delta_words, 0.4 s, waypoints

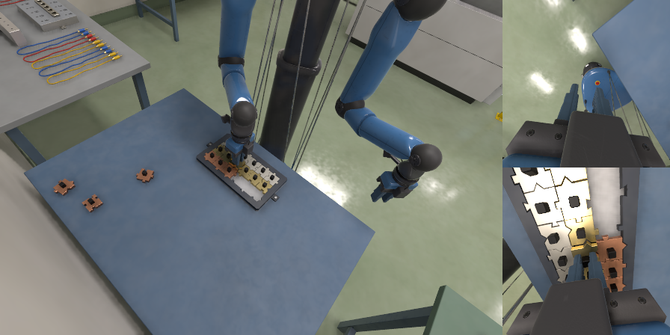R 44 742 552, 0 100 0, -66 0 -75, 13. L 527 703 408, 0 100 0, -100 0 -4, 28. Base. Camera 791, 10 81 57, 99 -12 0

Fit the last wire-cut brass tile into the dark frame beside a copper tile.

R down 12 close 13 L right 0 B500500500
